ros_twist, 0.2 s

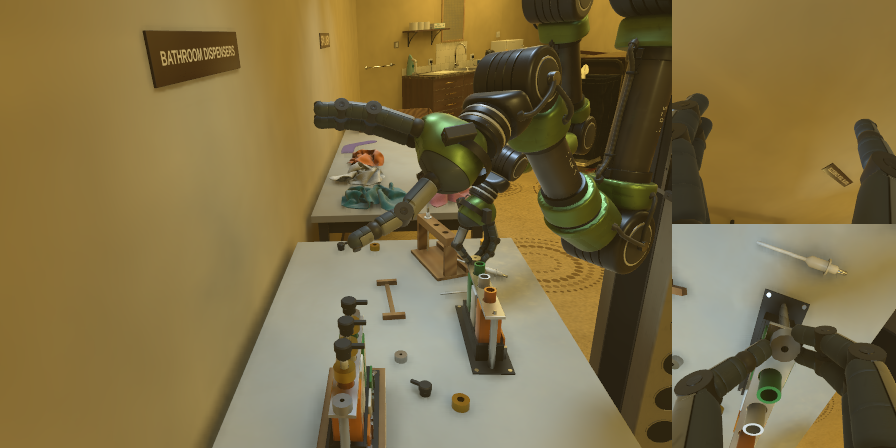R 264 -57 149, -1 0 -100, -91 -41 1, 16, tips 0 -18 142, 12 15 144, -12 15 145. L 511 495 521, 96 28 -8, -25 64 -73, 126, tips 0 75 145, 12 -74 147, -12 -74 147. Base. Camera 467 962 653, 11 -92 -37, -99 -9 -7

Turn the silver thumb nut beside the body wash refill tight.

right_twist: {linear: {x: 0.002, y: -0.004, z: -0.002}, angular: {x: 0.00, y: 0.00, z: -1.94}}
right_gripper: {position: 0.001}
right_thumb: {thumb_x: 0.000, thumb_y: -0.005, thumb_z: 0.010}
right_index: {index_x: 0.000, index_y: 0.005, index_z: 0.006}
right_middle: {middle_x: 0.000, middle_y: 0.000, middle_z: 0.005}
left_twist: {linear: {x: 0.002, y: 0.001, z: -0.001}, angular: {x: 0.00, y: 0.00, z: 0.00}}
left_gripper: {position: 0.126}
left_thumb: {thumb_x: 0.000, thumb_y: 0.000, thumb_z: 0.000}
left_index: {index_x: 0.000, index_y: 0.000, index_z: 0.000}
left_middle: {middle_x: 0.000, middle_y: 0.000, middle_z: 0.000}
cmd_vel: {linear: {x: 0.000, y: 0.000}, angular: {z: 0.00}}
